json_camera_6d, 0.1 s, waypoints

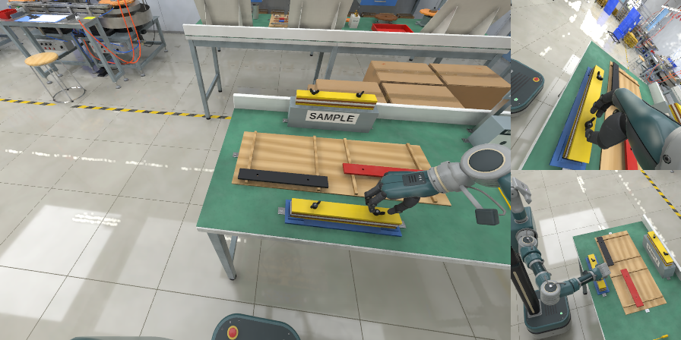R 338 103 550, 0 62 78, -96 -22 18, 31, tips 15 23 125, 24 69 126, 6 69 125, -10 40 66, -22 39 60. Base. Camera 572, 0 -63 -78
{"arm": {"position": [0.338, 0.103, 0.550], "rotation": [-0.282, 0.750, -0.599, -0.959, -0.220, 0.177], "gripper": 0.031, "thumb": [0.015, 0.023, 0.125], "index": [0.024, 0.069, 0.126], "middle": [0.006, 0.069, 0.125], "ring": [-0.010, 0.040, 0.066], "little": [-0.022, 0.039, 0.060]}, "base": [0.000, 0.000, 0.000]}

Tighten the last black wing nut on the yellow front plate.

{"arm": {"position": [0.338, 0.104, 0.552], "rotation": [-0.032, 0.781, -0.624, -0.999, -0.020, 0.025], "gripper": 0.029, "thumb": [0.015, 0.025, 0.124], "index": [0.024, 0.068, 0.125], "middle": [0.006, 0.068, 0.125], "ring": [-0.010, 0.040, 0.065], "little": [-0.021, 0.039, 0.060]}, "base": [0.000, 0.000, 0.000]}
